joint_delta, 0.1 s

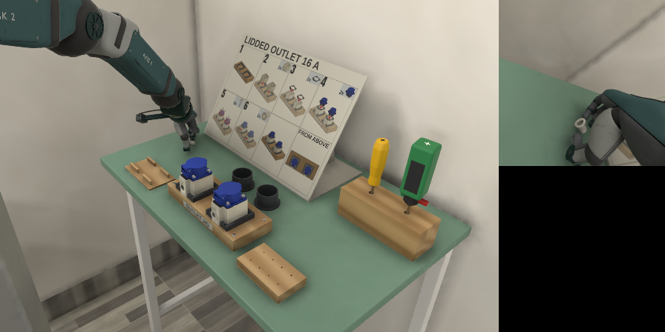R joints 44 99 35 7 -16, 584 -500 1, -9 -15 -98, 86 -52 0, 18, tips 17 23 107, 17 70 107, 7 44 74. Torso joints 838. Base. Camera -430 -175 608, 76 -37 -54, -44 -90 1

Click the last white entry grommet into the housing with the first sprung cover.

R493487521491505501t500500500i500500500m500500499 B500500500
